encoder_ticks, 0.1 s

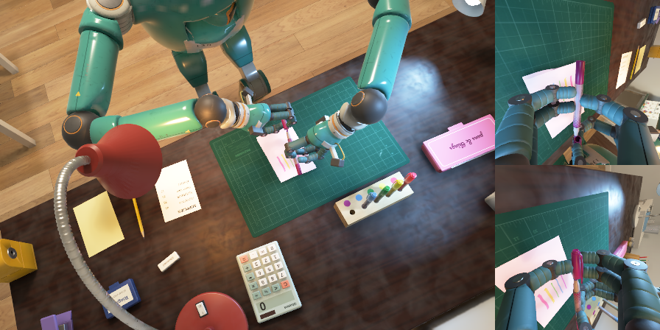R joints 101 58 -64 113 86 -44 -3, 512 54 807, 15 73 -66, 14 65 75, 6, tips 0 -13 128, 12 10 130, -12 10 130. L joints 114 54 -77 73 130 -66 113, 602 24 805, -14 -65 -75, -16 -73 67, 4, tips 0 12 129, 12 -9 130, -12 -9 130. Torso joints 294. Base. Camera 889 -132 1619, -37 5 -93, 41 90 -11
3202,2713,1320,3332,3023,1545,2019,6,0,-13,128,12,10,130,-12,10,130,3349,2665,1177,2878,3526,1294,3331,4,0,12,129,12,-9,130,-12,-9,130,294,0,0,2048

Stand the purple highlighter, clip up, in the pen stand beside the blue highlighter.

3202,2713,1320,3332,3023,1545,2019,0,0,3,118,12,-4,122,-12,-4,122,3351,2663,1176,2873,3527,1287,3333,0,0,-4,120,12,6,120,-12,4,122,294,0,0,2048
